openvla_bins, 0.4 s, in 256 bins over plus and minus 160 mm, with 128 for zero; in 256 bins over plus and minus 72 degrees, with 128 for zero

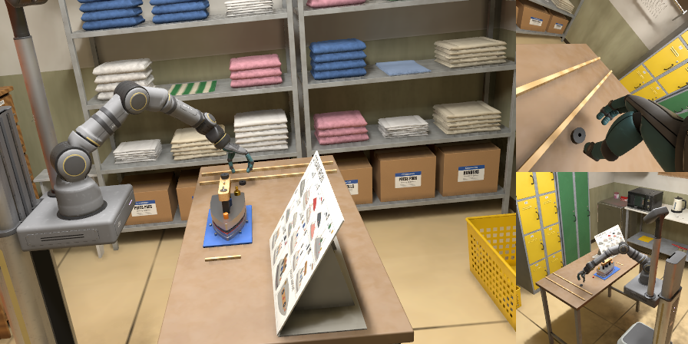R -63 -8 1878, 9 93 36, 100 -8 -4, 41, tips 12 13 104, 20 66 105, 6 66 105. Base. Camera 728, -9 -93 -36

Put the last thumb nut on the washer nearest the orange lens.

128 129 129 128 127 129 129 128 128 128 128 128 128 128 128 128 128 128 128
